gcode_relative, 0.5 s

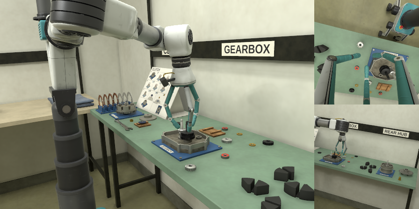R 338 -422 142, 7 3 -100, 26 96 5, 44, tips 0 -29 199, 24 14 199, -24 14 199. Base. Camera -119 -1145 416, 43 88 -22, 89 -45 -6

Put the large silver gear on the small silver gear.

G91 G1 X-19.6 Y-29.4 Z-64.5 A6.7 B-10.0 C-7.5 S50.4
